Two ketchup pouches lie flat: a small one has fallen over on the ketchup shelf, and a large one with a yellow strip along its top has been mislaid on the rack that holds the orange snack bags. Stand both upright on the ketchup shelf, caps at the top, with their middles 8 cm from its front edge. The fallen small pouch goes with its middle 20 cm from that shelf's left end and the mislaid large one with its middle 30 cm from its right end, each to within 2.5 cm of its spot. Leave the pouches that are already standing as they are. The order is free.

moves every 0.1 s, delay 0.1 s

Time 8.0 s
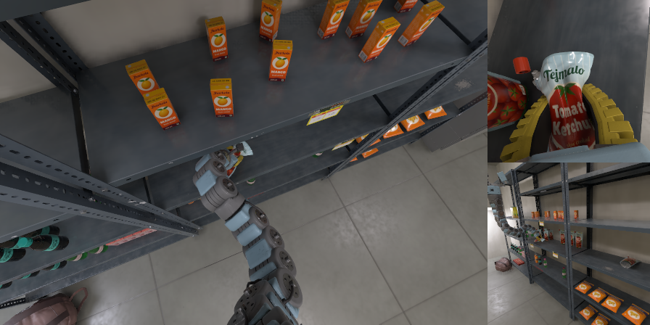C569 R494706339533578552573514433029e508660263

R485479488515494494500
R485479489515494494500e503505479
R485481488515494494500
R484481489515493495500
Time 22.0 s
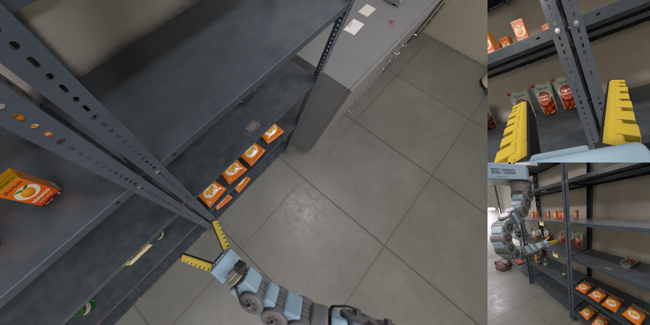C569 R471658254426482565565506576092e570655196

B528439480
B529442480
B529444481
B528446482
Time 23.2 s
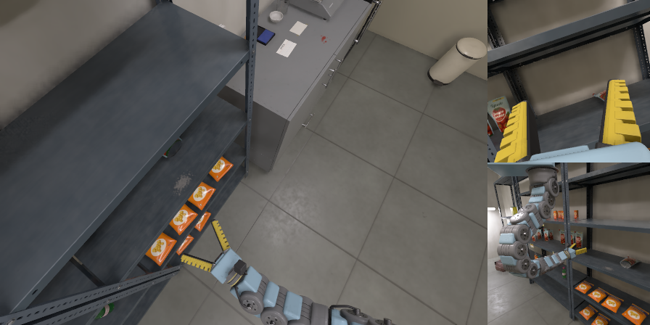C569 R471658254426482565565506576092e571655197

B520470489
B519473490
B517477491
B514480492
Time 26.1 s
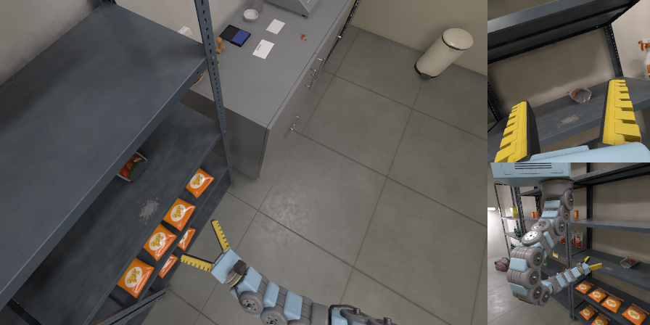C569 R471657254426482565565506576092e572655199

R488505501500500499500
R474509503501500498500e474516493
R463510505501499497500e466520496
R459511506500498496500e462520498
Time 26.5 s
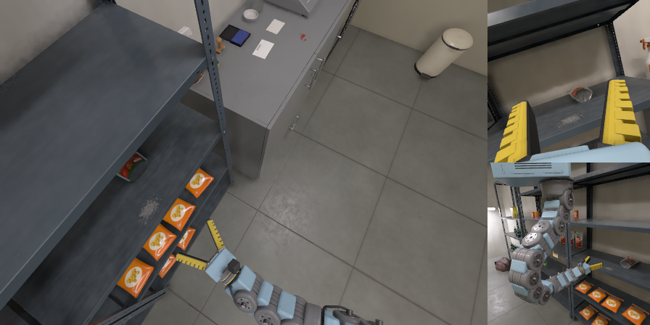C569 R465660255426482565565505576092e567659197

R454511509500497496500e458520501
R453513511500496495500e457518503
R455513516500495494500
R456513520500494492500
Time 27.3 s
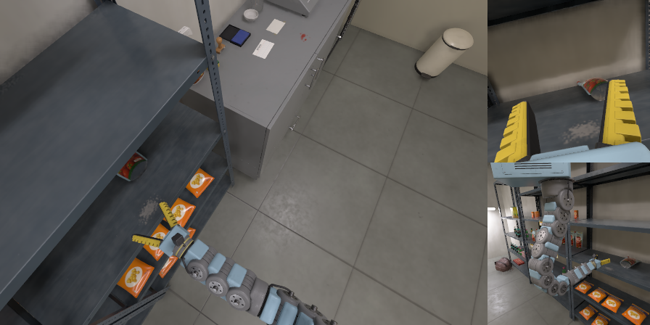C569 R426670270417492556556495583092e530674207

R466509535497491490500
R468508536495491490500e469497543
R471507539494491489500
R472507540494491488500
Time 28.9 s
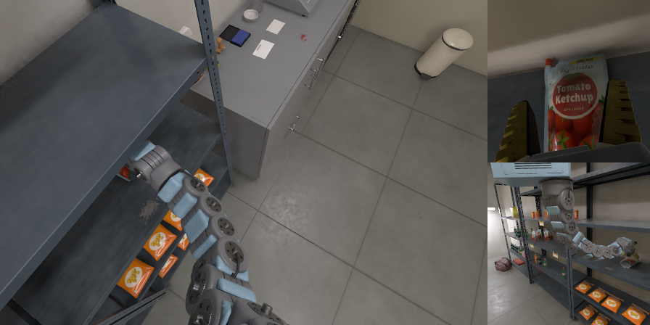C569 R377684330437574523540506591092e463639280

R497511503495509484500
R498506500498506490500
R500502498
hold
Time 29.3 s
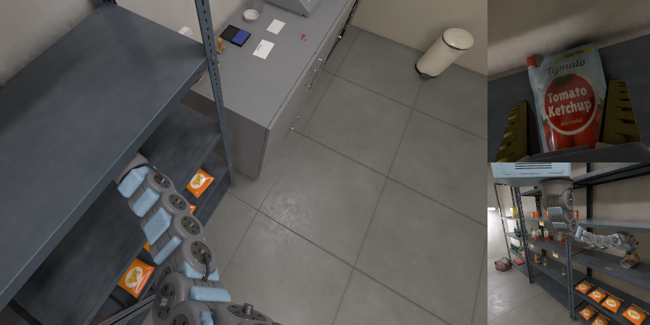C569 R375688333456587524552503585092e445629278

hold
R499509499
R500519498
R500519498
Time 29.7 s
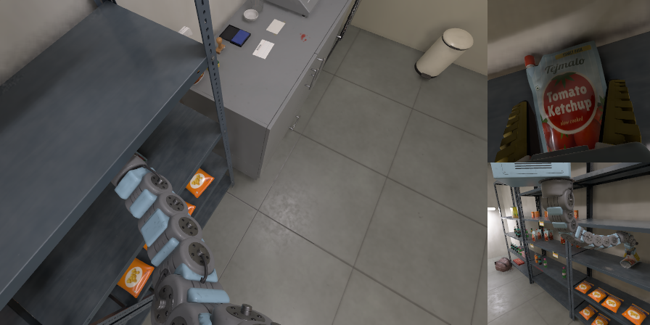C569 R375689333457587524552502585092e444629277

R500515500500501500500
R500512500
R501512499
R502511500
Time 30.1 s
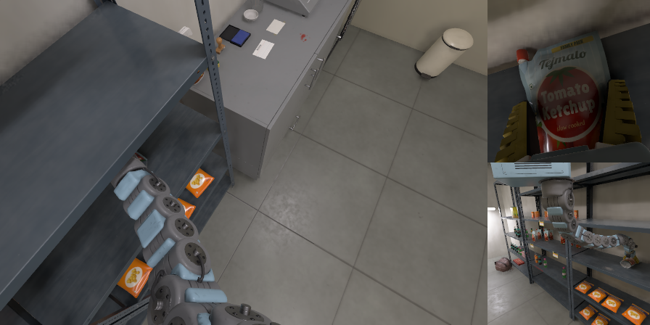C569 R375696332457587524553502585092e443631276

R501509500
hold
R501507499500500500490
R501506500500500500490
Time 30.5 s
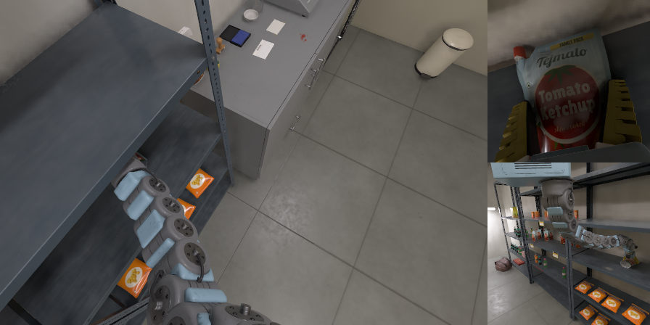C569 R375697332457587524553502585091e443632276

R501506500500500500490
R501505500500500500490
R501505500500501500490
R501505500500501500490
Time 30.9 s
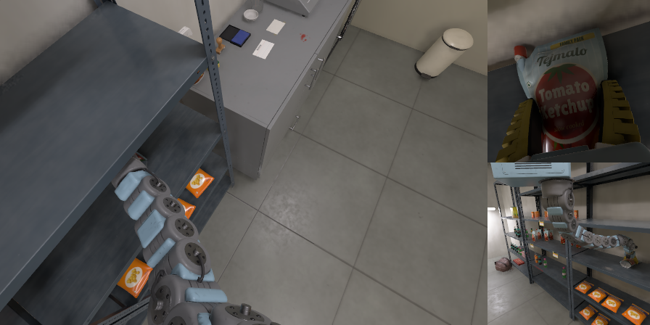C569 R375697332457587524552502585079e443632276

R501504500500500500490
R501505501500500500490
R501505501500500500490
R501505501500500500490
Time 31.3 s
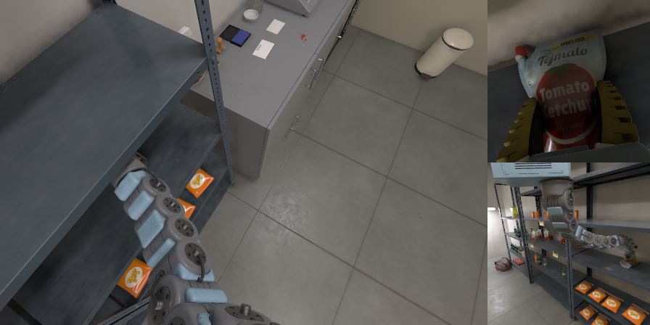C569 R375696332457587524552502585070e443631276

R501506501500501500490
R501506500500501500490
R501506500500500500490
R501506500501500500490
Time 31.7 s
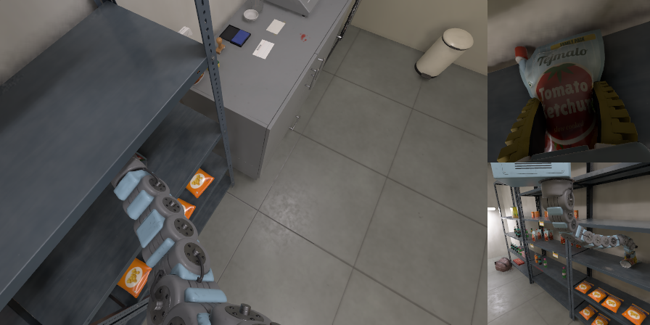C569 R375696332457587524553503585061e443631277

R501506500501500499490
R501506499500500499490
R501506499500500500490
R501507499500500500490
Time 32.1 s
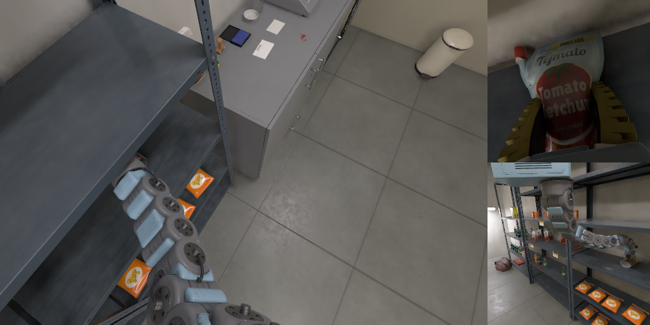C569 R375696332458587524552502585055e443631277

R500506498500500500490
R500506498500500500490
R500506498500500500490
R501504500501501501490
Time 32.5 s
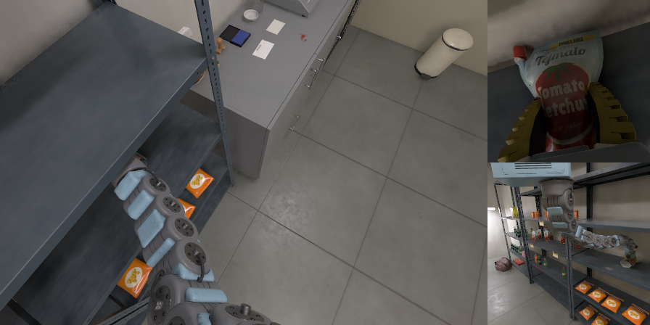C569 R375696332458587524552502585048e443631277

R503498502502500504500
R506492501504499508500
R508486497506498511500
R510483492506498512500
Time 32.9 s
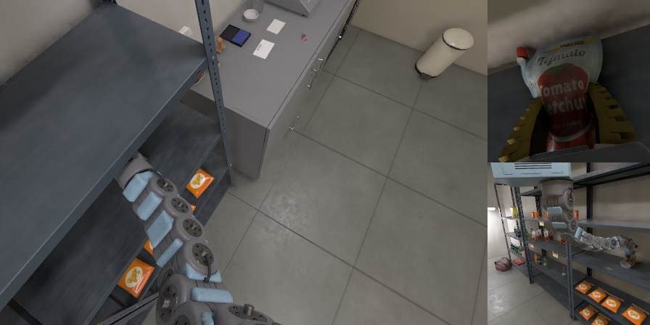C569 R377694333453584527552502585048e449635277

R512479488506497513490
R515476486507496515500
R519475485507497517500
R522474484507497517500e556519491
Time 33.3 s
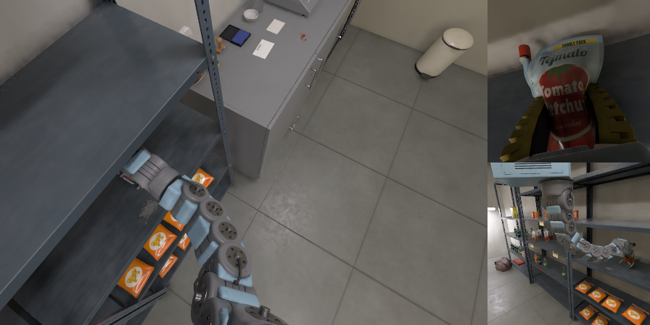C569 R382685328438571533549502587045e470643276

R523474483508497518500e554518488
R524474481508497518505e554514486
R526477478508497517500
R527477476508497518500
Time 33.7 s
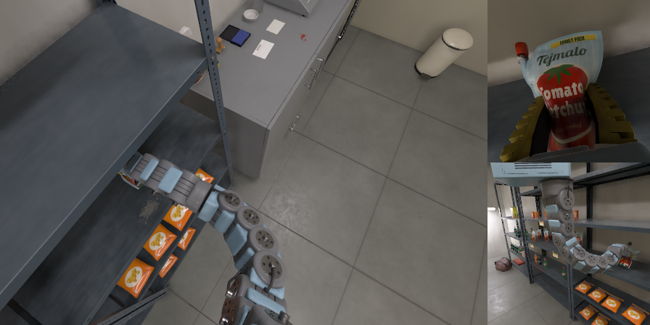C569 R394674319421547539546503589045e499651269

R527480475508498518500
R529479474509498518500
R530481472509498518500
R531483471509498518500
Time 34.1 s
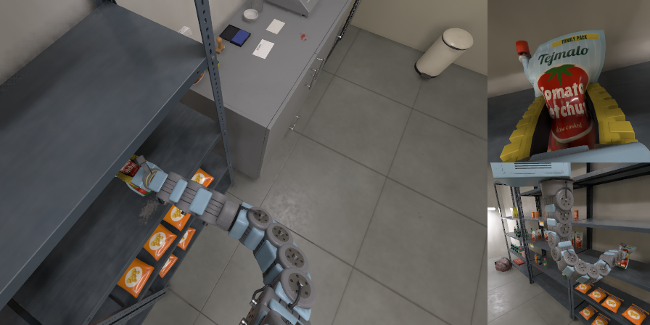C569 R405666310413525542544503590046e514657259

R533486470509500518500
R534487469509500518500
R535486467509500518500
R536486467510501518500
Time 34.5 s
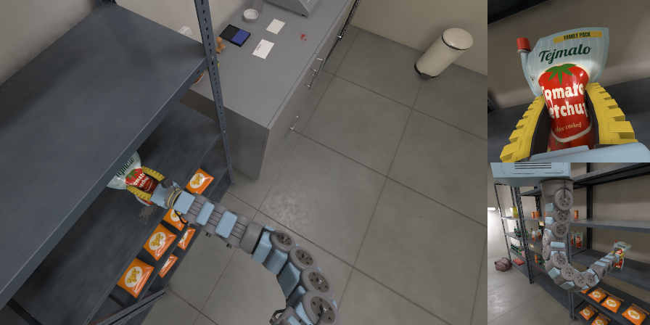C569 R420661296410497543543502590045e530663244

R537486466510502517500
R537486467509502517500
R535486469509501516500e525504481
R532487472509501515500e522502491
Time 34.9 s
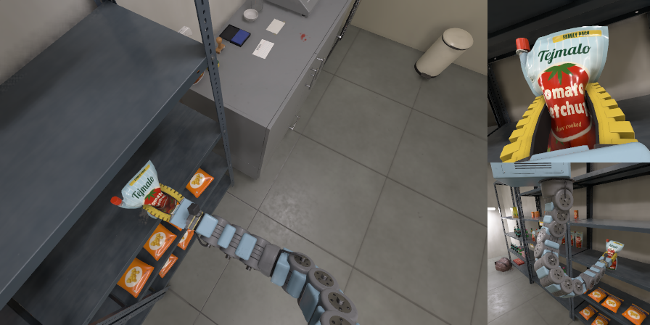C569 R439655280416469544546501589045e546666227

R528489477507501513500e517503493
R521490482505501510500e510504493
R510493490503501507500
hold
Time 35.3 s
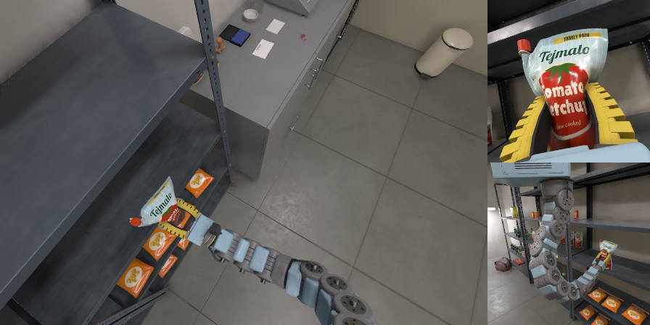C569 R449652271421454542547500588045e552666224

hold
hold
R500498500
hold
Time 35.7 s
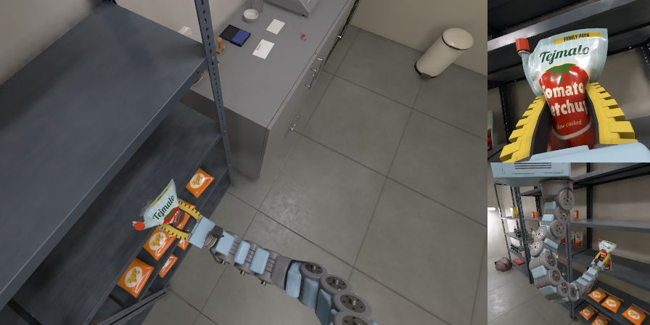C569 R450652270423452541547500588045e551667224

hold
hold
hold
hold
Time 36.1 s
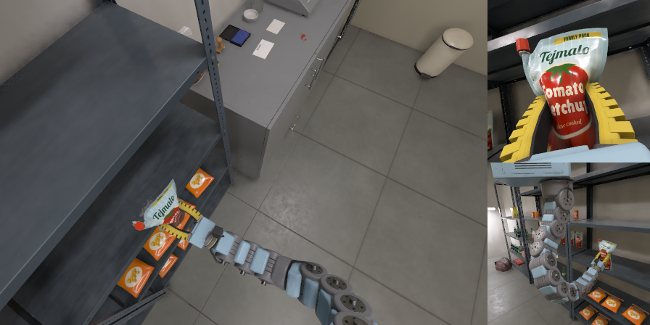C569 R450652270423452541547500588044e552667224

B498503500
B495507500
B491512500
B487517500
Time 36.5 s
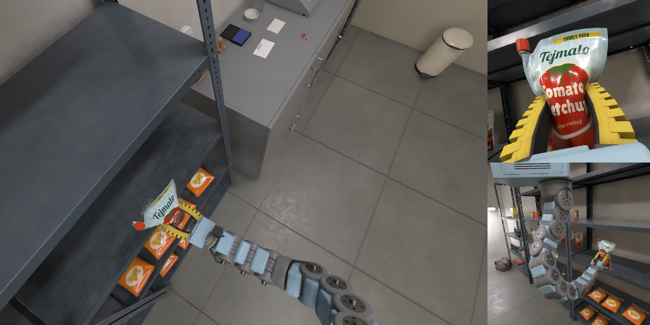C569 R450652270423452541547500588044e552667225

B484521500
B481526500
R499499500 B477530500
B474533500
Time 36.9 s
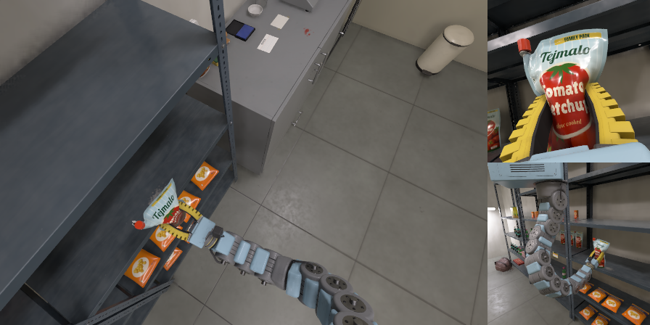C569 R450652270423452541547500588044e553667226

B472537500
B470541500
B467544500
B464546500
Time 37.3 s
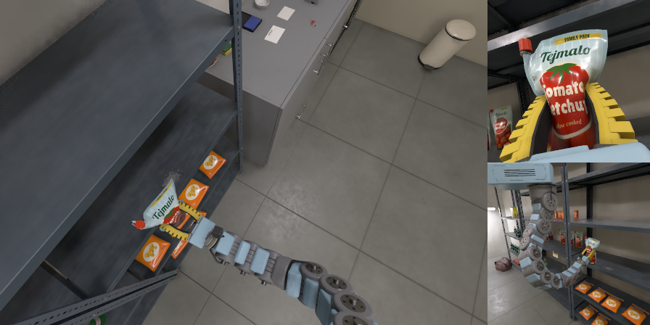C569 R450652270423452541547500588044e553667227

B462549500
B461552499
B460554499
B458555500
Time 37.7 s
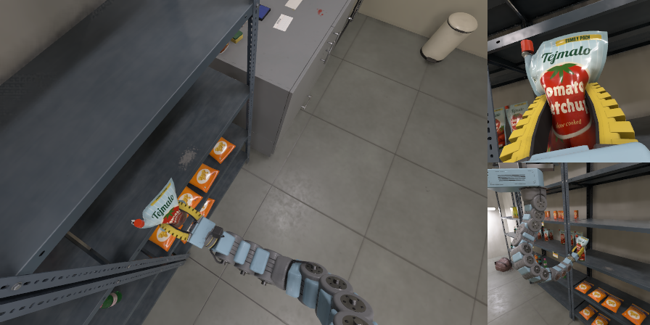C569 R450652270423452541547500588044e554667227

B457556500
B457557500
B456557500
B456557500
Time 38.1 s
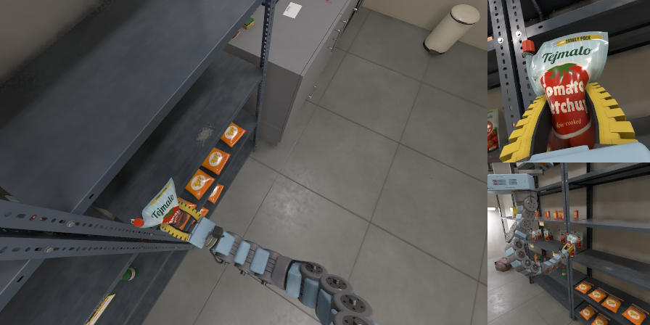C569 R450652270423452541547500588043e554667228

B457557500
B458556500
B458556500
B459554500
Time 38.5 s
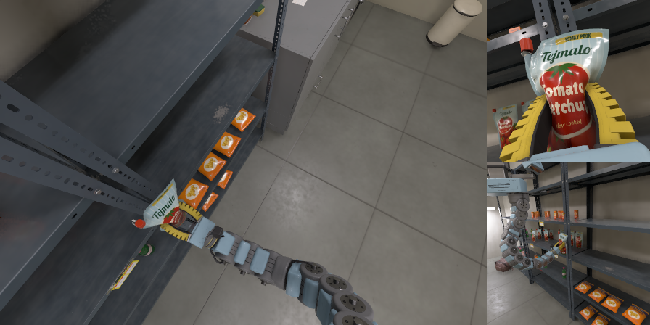C569 R450652270423452541547500588043e554667227

B460552500
B462549499
B464547499
B467544500
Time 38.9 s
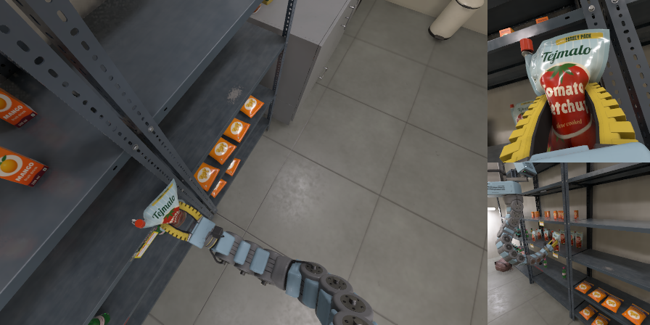C569 R450652270423452541547500588043e553667227

B469541500
B471538500
B474534500
B477530500
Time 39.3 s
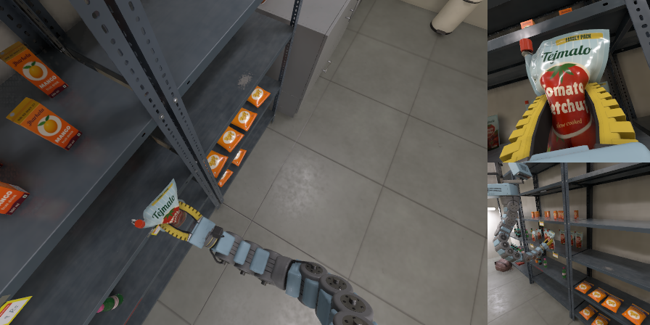C569 R450652270423452541547501588043e553667226

B480526500
B484521500
R500498501501500500500 B487517500
B491512500
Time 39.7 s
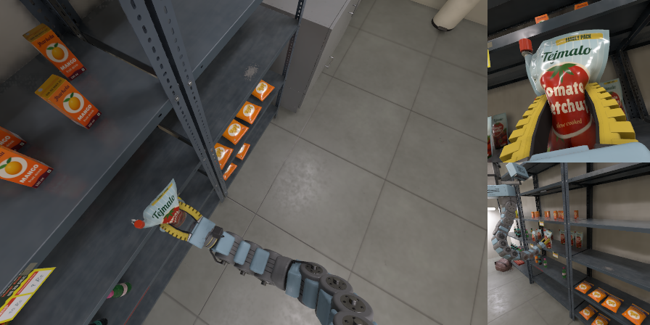C569 R450652270423452542547500588043e552667225

B494508500
hold
hold
hold
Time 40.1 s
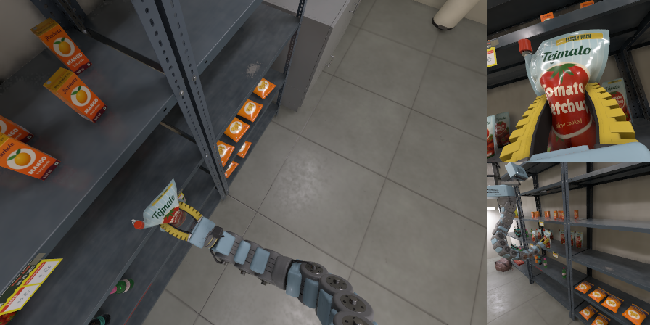C569 R450652270423452541547500588043e552667224

hold
hold
hold
hold
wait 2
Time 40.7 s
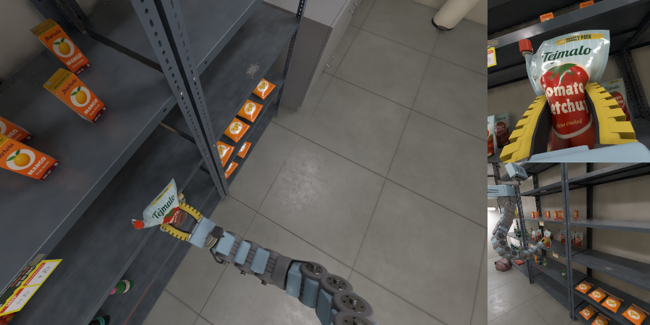C569 R450652270423452541547500588043e552667224

hold
hold
hold
hold
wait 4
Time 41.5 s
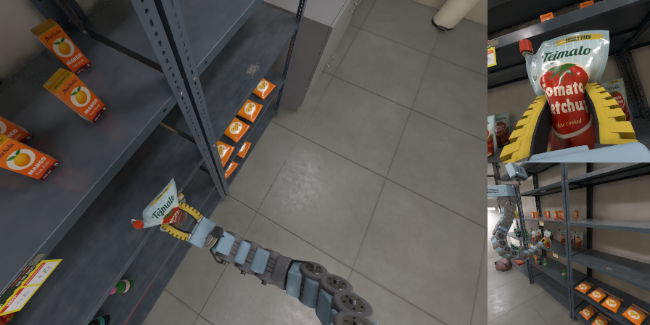C569 R450652270423452541547500588043e552667224

hold
hold
hold
hold
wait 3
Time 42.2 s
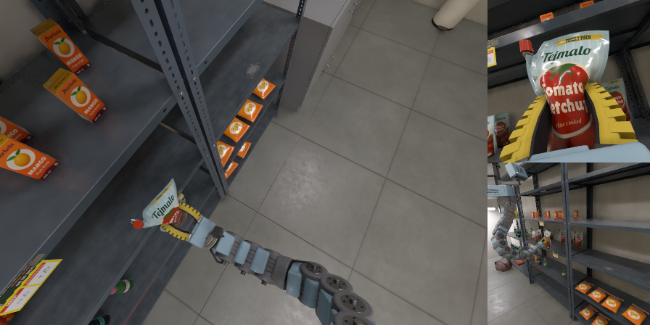C569 R450652270423452541547500588043e552667224

hold
hold
hold
hold
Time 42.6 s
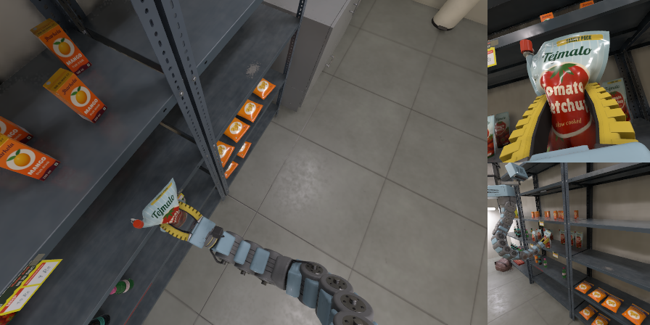C569 R450652270423452541547500588043e552667224

hold
hold
hold
hold
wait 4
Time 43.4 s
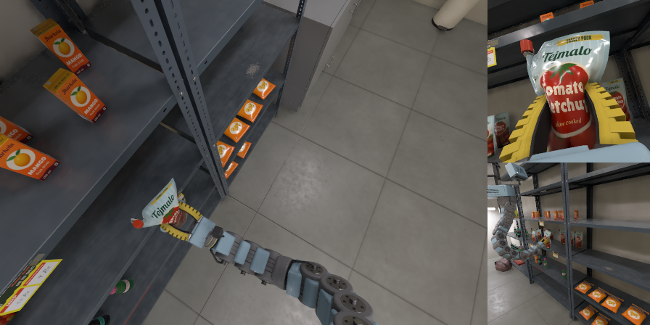C569 R450652270423452541547500588043e552667224

hold
hold
hold
hold
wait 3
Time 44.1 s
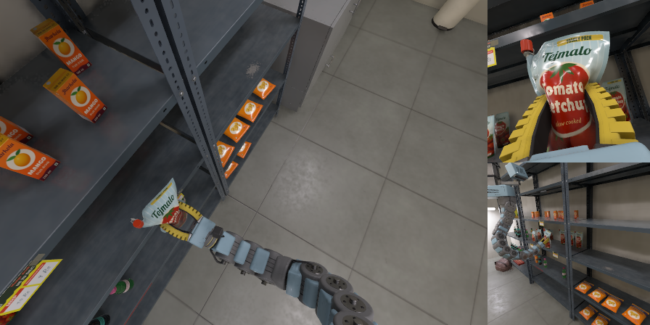C569 R450652270423452541547500588043e552667224

hold
hold
hold
hold
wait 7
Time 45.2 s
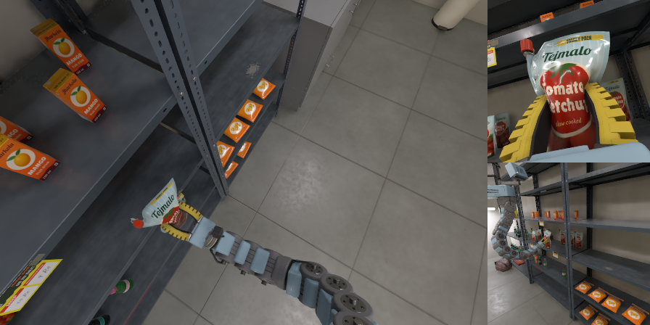C569 R450652270423452541547500588043e552667224

hold
R489500506
R477503511501500501500
R467504515
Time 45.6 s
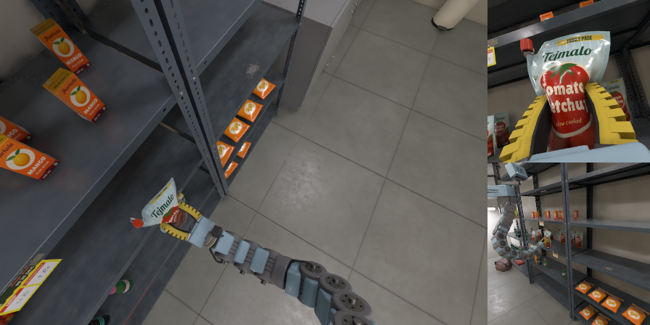C569 R449652271423452541547500588043e550668225

R464505515e467510520
R460505516499500500500e464509520
R458508517
R459509516500501500500
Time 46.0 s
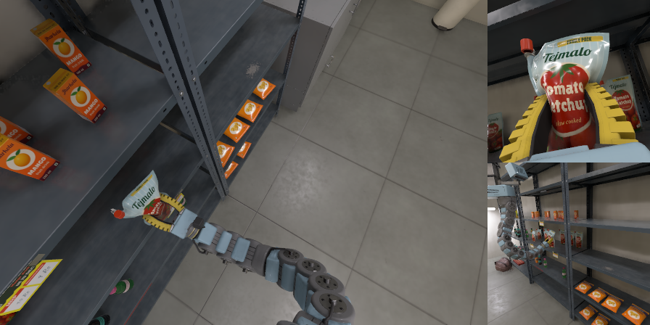C569 R433655277423450540546499589043e535673234

R464510515
R471512513
R477513510
R484515507
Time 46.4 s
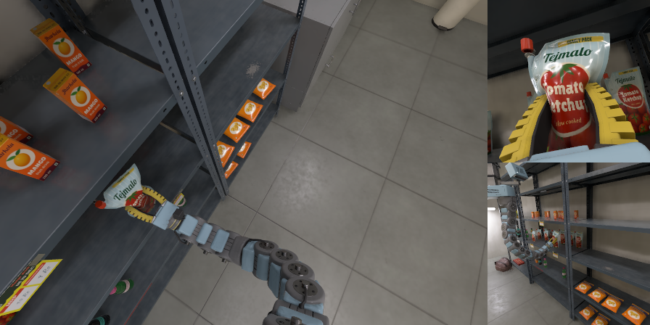C569 R418660284424449540547499588043e519677239

R490515506499501500500e487503505
R494513505
R495510503
hold
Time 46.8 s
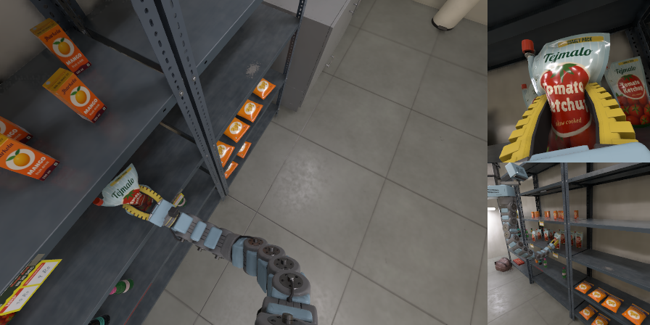C569 R413667286424449540547500588043e512679241

R499500501
R500499501
hold
hold
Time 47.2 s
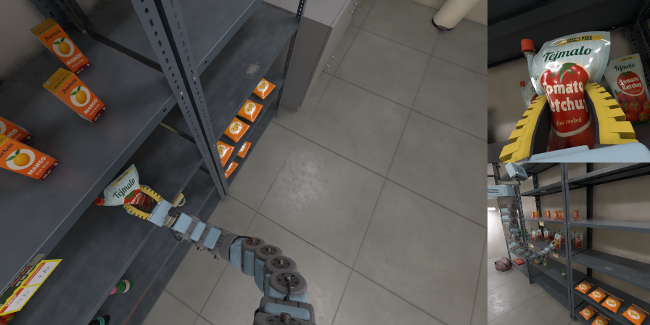C569 R413669286424450541547500588043e511680241

hold
hold
hold
hold
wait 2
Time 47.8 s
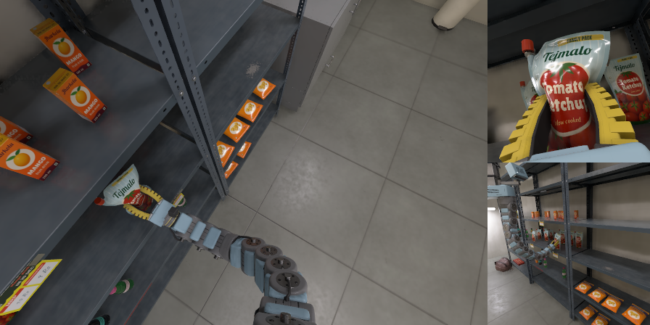C569 R413669286424450541547500588043e511680241

hold
hold
hold
hold
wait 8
